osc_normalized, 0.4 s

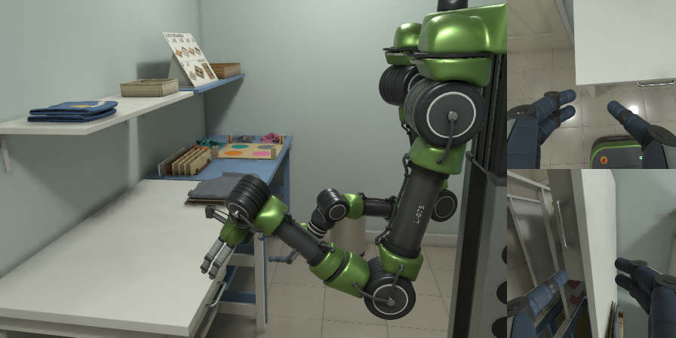R 464 -120 856, 94 0 -34, 34 0 94, 59, tips 0 -39 146, 12 38 147, -12 38 147. L 547 167 942, 50 0 -87, -16 -98 -9, 40, tips 0 29 146, 12 -28 147, -12 -28 147. Base. Camera 267 1079 1451, 19 -94 -28, -98 -19 -3

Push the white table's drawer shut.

done
